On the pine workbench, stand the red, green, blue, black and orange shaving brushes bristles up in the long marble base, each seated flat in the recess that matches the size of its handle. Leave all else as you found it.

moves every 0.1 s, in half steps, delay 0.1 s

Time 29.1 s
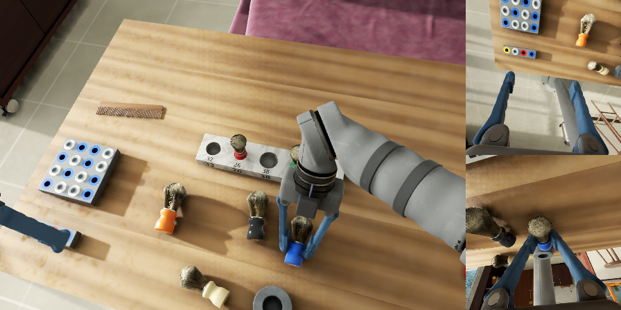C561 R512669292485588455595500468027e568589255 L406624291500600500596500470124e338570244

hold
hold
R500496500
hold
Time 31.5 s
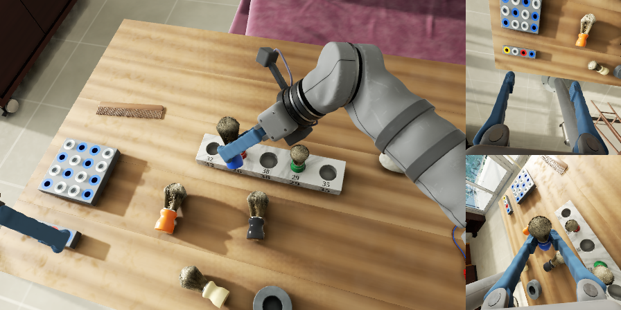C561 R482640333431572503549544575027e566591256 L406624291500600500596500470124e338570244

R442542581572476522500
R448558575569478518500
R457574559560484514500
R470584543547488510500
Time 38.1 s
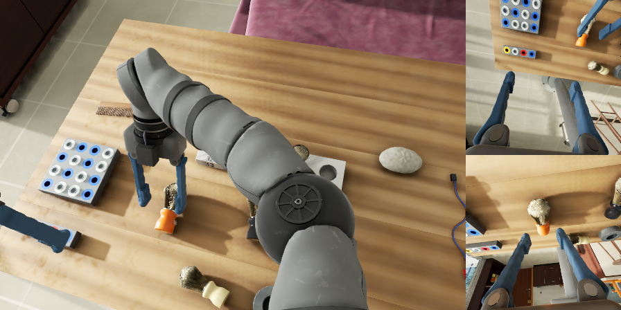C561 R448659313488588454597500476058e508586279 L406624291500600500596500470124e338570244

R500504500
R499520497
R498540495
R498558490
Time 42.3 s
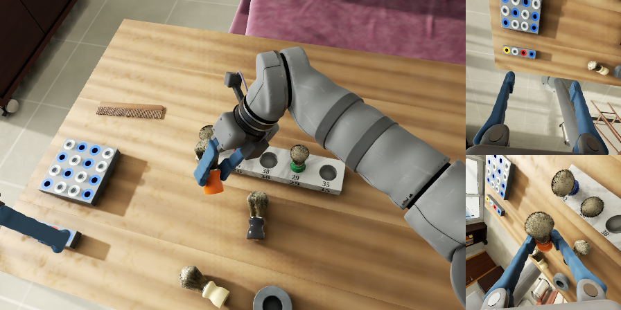C561 R475649323446583487571553546033e555590265 L406624291500600500596500470124e338570244

R597496543566464537500
R594500544568466534500
R592504545572468531500
R586512547574470527500
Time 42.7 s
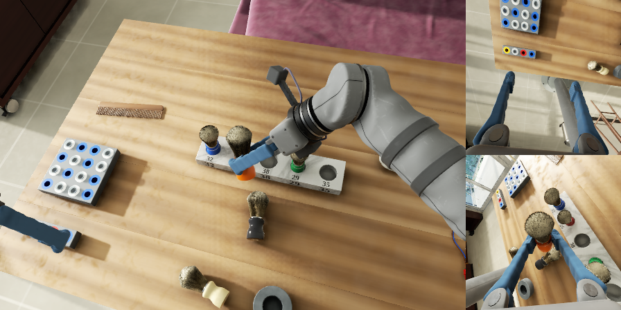C561 R490649330431573503548543576033e568594254 L406624291500600500596500470124e338570244

R577520547575472524500
R556532545571478519500
R532544540562484515500
R508550529542490510500
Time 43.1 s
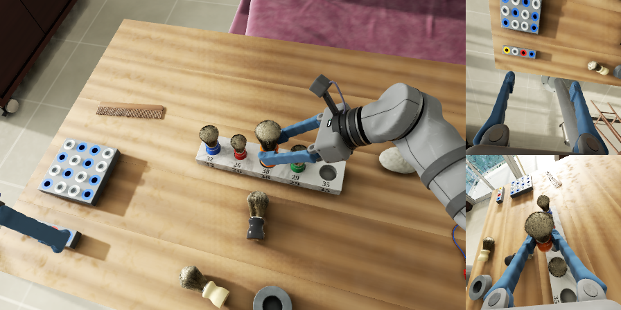C561 R501652338421559518531514594033e573600246 L406624291500600500596500470124e338570244

R495550520524494505500
R491536509
R493520505504500500500
hold
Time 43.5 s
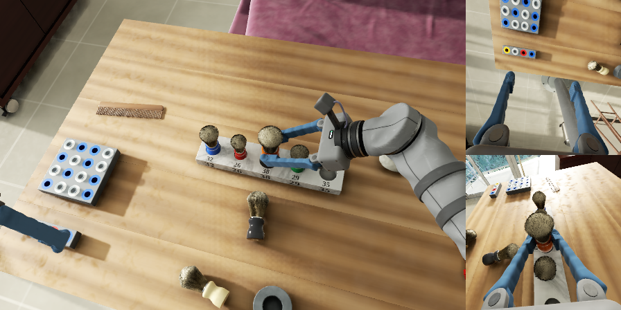C561 R501659341418553523528501596033e571607246 L406624291500600500596500470124e338570244

hold
R500500500
hold
R500502500
R498506499502500501500
R496510498
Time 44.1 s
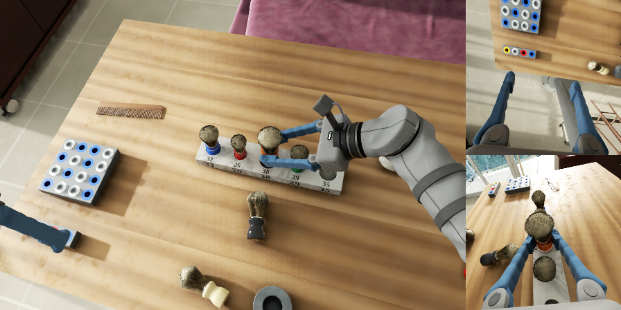C561 R501660341419553524528500596033e571607246 L406624291500600500596500470124e338570244

R498512499
R498514499
R500514500
R500516500
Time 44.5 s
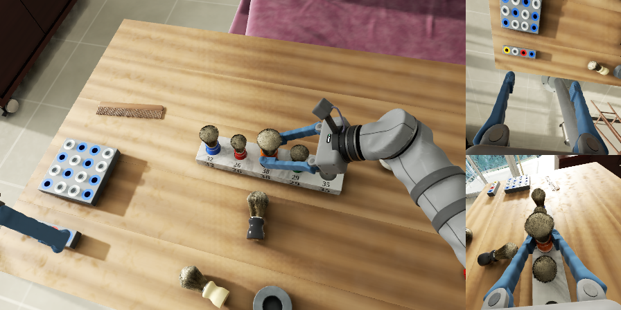C561 R501662341418553524528500596033e571608246 L406624291500600500596500470124e338570244

R500516500
R500516500
R500514500
R500514500
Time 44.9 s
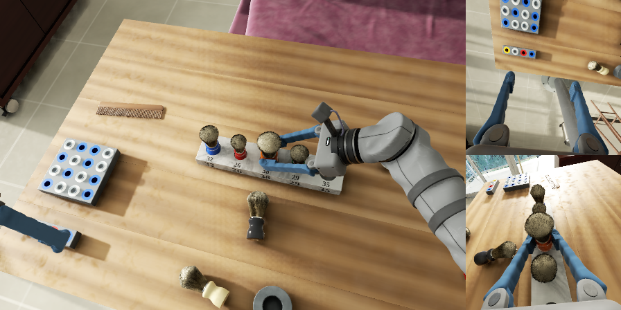C561 R501664341418553524528500596033e570609246 L406624291500600500596500470124e338570244

R500514500
hold
R500506500
hold
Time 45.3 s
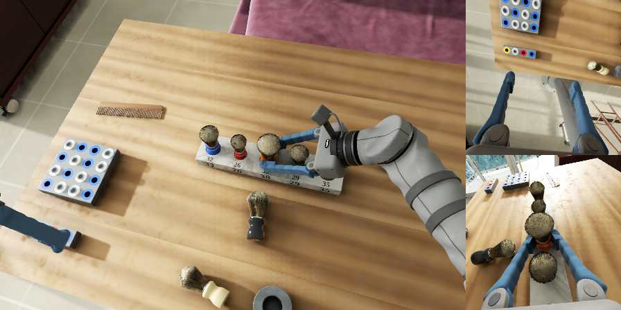C561 R501666341418553524528500596033e569610246 L406624291500600500596500470124e338570244

hold
R500504500500498500516
hold
hold
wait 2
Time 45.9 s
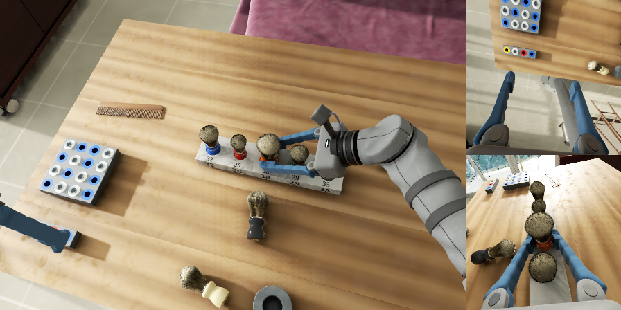C561 R501666341418553523527500596038e569611246 L406624291500600500596500470124e338570244

hold
R508490497
R521472495498500499500
R535446488496502498500
R546420485493502496500
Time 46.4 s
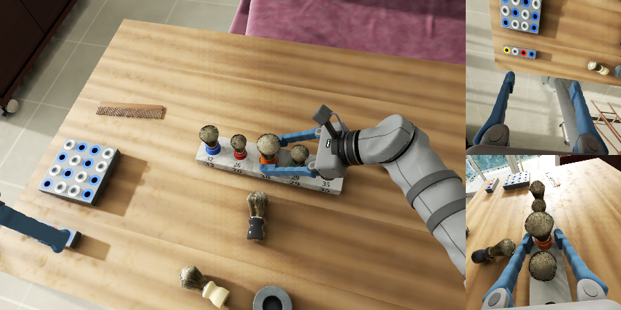C561 R501665341418553523527500596049e570610246 L406624291500600500596500470124e338570244

R545398480485504495506
R539382475475508492500
R525380468462514486500
R512390461449520482500
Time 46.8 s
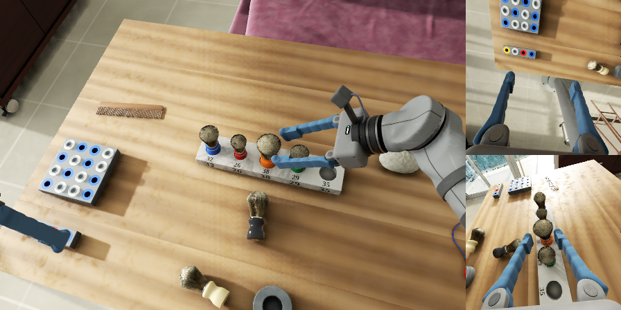C561 R508651338420556522530506595049e576601243 L406624291500600500596500470124e338570244

R498410454439526474500
R488432452432532471500
R480452450430536466500
R476470450432540462500
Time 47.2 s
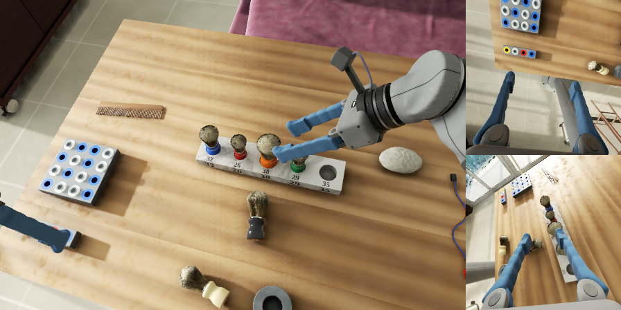C561 R509635331430570512544529585055e579590243 L406624291500600500596500470124e338570244

R473484451435542459500
R471496450439544457500
R468508451442548454500
R468518451446550451500
